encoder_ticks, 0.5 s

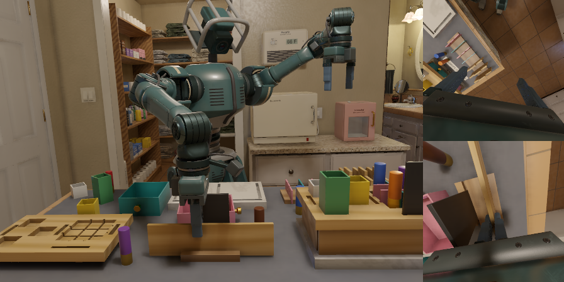R joints 94 42 -120 40 -66 75 -56, 584 -469 71, 1 0 -100, 77 -64 0, 7. L joints 123 27 -105 76 -62 98 -133, 506 149 336, 0 0 -100, 0 100 0, 110. Torso joints 436. Base. Camera 1087 -787 365, -80 57 -18, 59 81 -4
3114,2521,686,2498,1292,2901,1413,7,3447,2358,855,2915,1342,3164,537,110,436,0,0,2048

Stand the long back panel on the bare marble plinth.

3183,2537,687,2532,1276,2957,1431,0,3447,2358,855,2916,1342,3164,537,110,437,0,0,2048
